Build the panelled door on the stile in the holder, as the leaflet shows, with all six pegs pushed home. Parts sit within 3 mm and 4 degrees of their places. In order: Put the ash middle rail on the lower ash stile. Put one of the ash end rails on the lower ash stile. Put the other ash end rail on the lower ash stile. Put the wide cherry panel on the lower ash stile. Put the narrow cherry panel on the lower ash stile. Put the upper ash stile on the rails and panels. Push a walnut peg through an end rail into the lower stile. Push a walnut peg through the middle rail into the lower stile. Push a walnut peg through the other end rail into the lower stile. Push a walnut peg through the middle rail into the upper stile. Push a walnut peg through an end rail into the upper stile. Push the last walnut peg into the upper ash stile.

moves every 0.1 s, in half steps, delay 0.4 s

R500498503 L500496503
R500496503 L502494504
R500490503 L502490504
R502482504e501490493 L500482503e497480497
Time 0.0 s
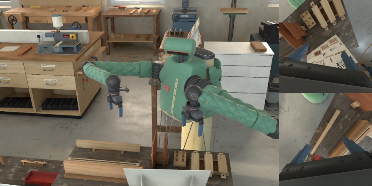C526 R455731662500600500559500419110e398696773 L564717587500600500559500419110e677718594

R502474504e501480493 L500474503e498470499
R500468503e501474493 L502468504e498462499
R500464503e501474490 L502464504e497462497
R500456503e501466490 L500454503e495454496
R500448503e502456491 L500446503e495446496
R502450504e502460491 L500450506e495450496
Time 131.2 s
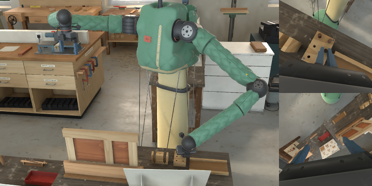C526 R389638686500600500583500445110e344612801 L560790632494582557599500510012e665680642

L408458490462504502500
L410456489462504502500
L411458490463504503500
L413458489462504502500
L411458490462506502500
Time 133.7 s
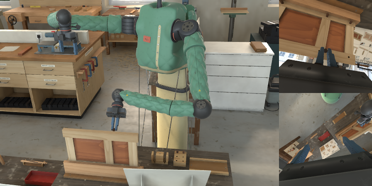C526 R388638686500600500583500445110e344612801 L453732616488561422599500486012e579700619

hold
L506512492
L509526484
L508524478
L504514480499500502500
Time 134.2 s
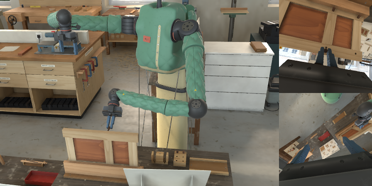C526 R388638686500600500583500445110e344612801 L450730615487557419599500484012e577700619

L503504481e495494496
L501500483e494492495
L498496480500500500500e491492495
L498496477
L499496476
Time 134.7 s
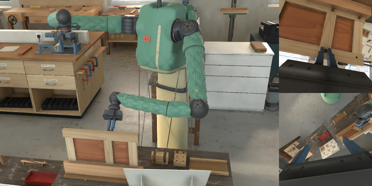C526 R388638686500600500583500444110e344612801 L451735611487557419599500485012e579700619

L499498476
L498498477
L500496479
L502498486
L502498494
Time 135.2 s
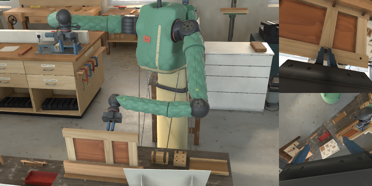C526 R388638686500600500583500445110e344612801 L450735605488557419599500485012e580698618

L503498500
L503498505
L504498508
L505498512
hold
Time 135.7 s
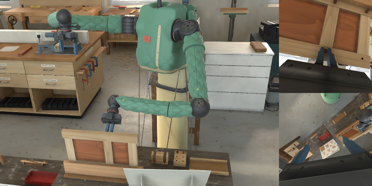C526 R388638687500600500583500444110e344612801 L450735603487557419599500485012e580698618

hold
hold
hold
hold
hold
